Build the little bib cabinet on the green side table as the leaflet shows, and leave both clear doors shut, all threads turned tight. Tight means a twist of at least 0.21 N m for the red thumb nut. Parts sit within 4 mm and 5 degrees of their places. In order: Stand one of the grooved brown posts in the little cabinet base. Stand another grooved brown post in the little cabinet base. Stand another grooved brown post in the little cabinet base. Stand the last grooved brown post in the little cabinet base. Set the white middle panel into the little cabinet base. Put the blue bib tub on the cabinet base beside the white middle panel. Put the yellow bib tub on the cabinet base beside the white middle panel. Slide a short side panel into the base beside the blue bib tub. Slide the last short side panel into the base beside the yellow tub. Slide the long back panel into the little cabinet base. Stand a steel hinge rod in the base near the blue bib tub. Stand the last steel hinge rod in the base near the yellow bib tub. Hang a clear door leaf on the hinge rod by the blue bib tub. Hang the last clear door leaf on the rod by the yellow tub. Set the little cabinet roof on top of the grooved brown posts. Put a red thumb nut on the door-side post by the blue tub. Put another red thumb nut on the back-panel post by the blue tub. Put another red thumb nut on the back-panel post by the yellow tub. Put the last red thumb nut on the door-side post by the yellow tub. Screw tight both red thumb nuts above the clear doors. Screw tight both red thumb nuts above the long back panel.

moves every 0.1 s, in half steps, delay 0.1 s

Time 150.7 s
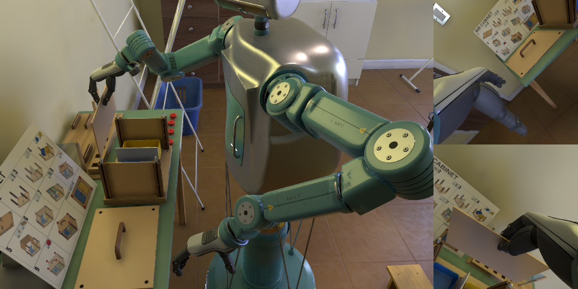C535 R411639507482598493402481499000t515541625i524554626m506555625e457637570 L497677382500600500600500497096t515512623i521394624m504394625e574584360

hold
R498498498500498498500
R498500498501498496500
R498504498
R498510500
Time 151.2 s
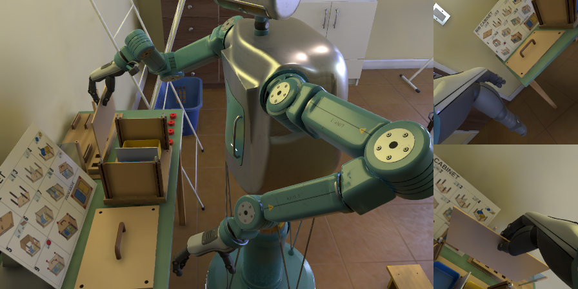C535 R411639507483598493401483498000t515541625i524554626m506555625e457636570 L497677382500600500600500497096t515512623i521394624m504394625e574584360

R498512500
R498512498
R501508494498500500500
R501506492
R505504497496500499500
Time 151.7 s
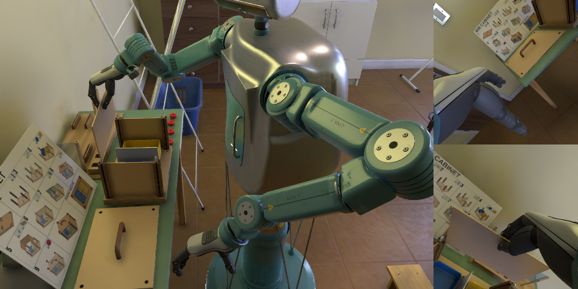C535 R410642506484598493401483498000t515541625i524554626m506555625e458638570 L497677382500600500600500497096t515512623i521394624m504394625e574584360

R506504501496500499500
R507504505494500499500
R507504505
R508502503
R507502497498500502500
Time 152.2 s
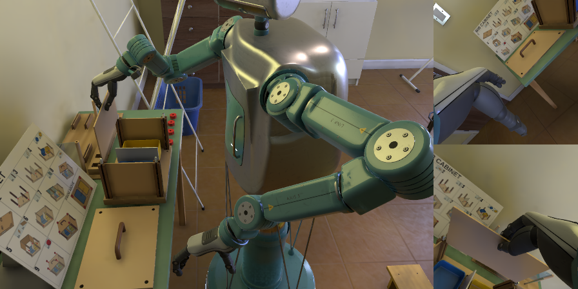C535 R412643506484598489401484498000t515541625i524554626m506555625e459639572 L497677382500600500600500497096t515512623i521394624m504394625e574584360

R503504492i497488495
R500504490
R499506496496500499500
R499510504494500499500
R500510510494500499500
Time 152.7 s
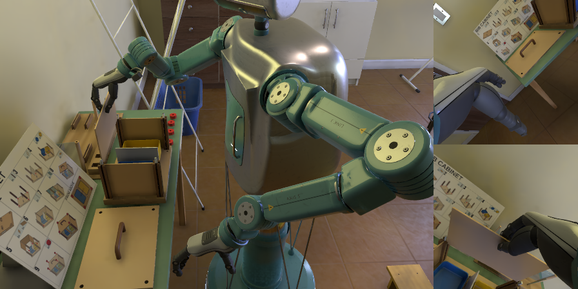C535 R412644505484598487401483499000t515541625i525554626m506554625e460641571 L497677382500600500600500497096t515512623i521394624m504394625e574584360

R500508510494500499500
R500506512
R500504516498498500500e510496524
R498502512498498500500e507494519
R495500505
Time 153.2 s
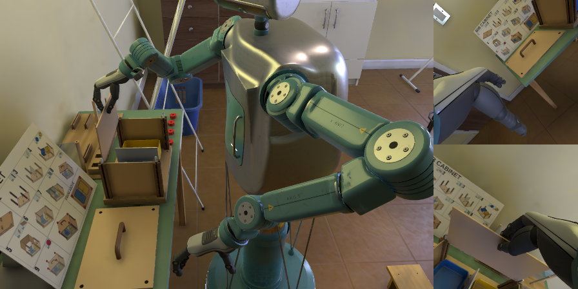C535 R412646509484597483401484499000t515540625i525554626m506554625e464641577 L497677382500600500600500497096t515512623i521394624m504394625e574584360

R492498499
R492498499
R492498499
R494500501
R502502500
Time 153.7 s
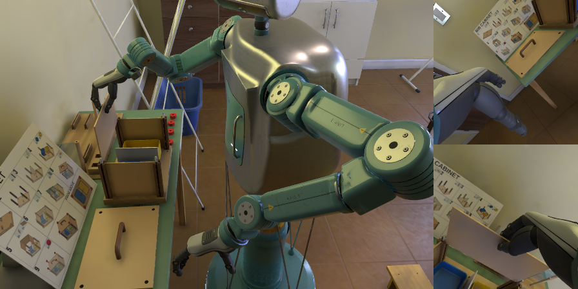C535 R410646508485597483401484499000t515540625i525553626m506554625e463641577 L497677382500600500600500497096t515512623i521394624m504394625e574584360

R508504501
R506504501
R502502500
hold
hold
hold
